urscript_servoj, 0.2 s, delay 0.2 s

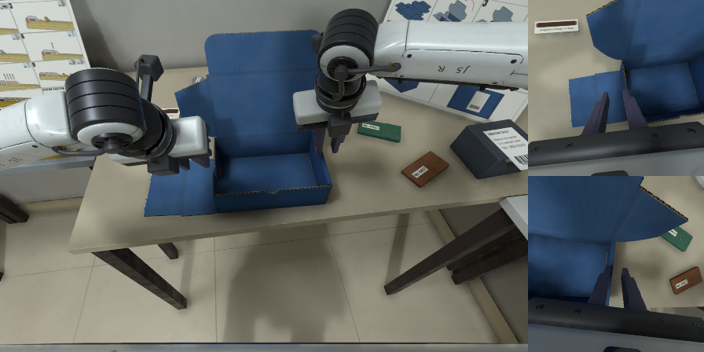R joints 93 29 -98 100 -105 85 68, 513 -132 893, 26 -13 -96, 6 -99 15, 23. L joints 67 43 -72 127 -128 92 82, 463 134 905, 47 -7 -88, 6 -99 11, 29. Torso joints 339. Base. Head 0 54. Camera 141 0 1298, 59 0 -81, 0 -100 0
servoj([1.6277, 0.5061, -1.7156, 1.7452, -1.8339, 1.4861, 1.1857]) # right
rq_move(210) # right
servoj([1.1711, 0.7511, -1.2490, 2.2120, -2.2420, 1.6009, 1.4307]) # left
rq_move(197) # left
set_torso([0.339])
set_base([0.000, 0.000, 0.0000])
set_head([-0.0013, 0.9413])

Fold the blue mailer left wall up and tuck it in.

servoj([1.6086, 0.5002, -1.7329, 1.7319, -1.8514, 1.4682, 1.1866]) # right
rq_move(207) # right
servoj([1.0603, 1.0610, -1.0890, 2.0871, -1.8289, 1.2871, 1.0481]) # left
rq_move(219) # left
set_torso([0.338])
